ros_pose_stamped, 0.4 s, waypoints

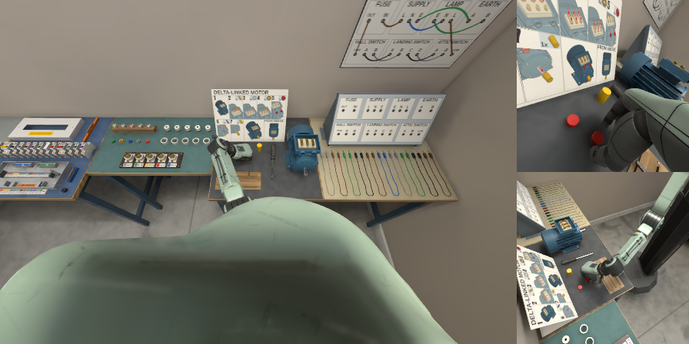R 615 287 31, 9 8 -99, 68 -73 0, 21, tips 20 28 148, 20 84 150, 8 52 90, -13 48 80. Base. Camera 92 20 914, 46 15 -88, 31 -95 0
pose: {position: {x: 0.6153, y: 0.2868, z: 0.0306}, orientation: {x: -0.929, y: -0.365, z: -0.057, w: 0.022}}
gripper: {position: 0.0211}
thumb: {thumb_x: 0.0195, thumb_y: 0.0280, thumb_z: 0.1485}
index: {index_x: 0.0199, index_y: 0.0839, index_z: 0.1503}
middle: {middle_x: 0.0081, middle_y: 0.0525, middle_z: 0.0898}
ring: {ring_x: -0.0135, ring_y: 0.0481, ring_z: 0.0802}
base: {forward: 0.0000, left: 0.0000, turn_left: 0.000}

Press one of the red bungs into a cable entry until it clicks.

pose: {position: {x: 0.6160, y: 0.2881, z: 0.0219}, orientation: {x: -0.928, y: -0.367, z: -0.058, w: 0.023}}
thumb: {thumb_x: 0.0198, thumb_y: 0.0274, thumb_z: 0.1486}
index: {index_x: 0.0197, index_y: 0.0841, index_z: 0.1503}
middle: {middle_x: 0.0082, middle_y: 0.0519, middle_z: 0.0898}
ring: {ring_x: -0.0134, ring_y: 0.0481, ring_z: 0.0795}
base: {forward: 0.0002, left: 0.0000, turn_left: 0.000}
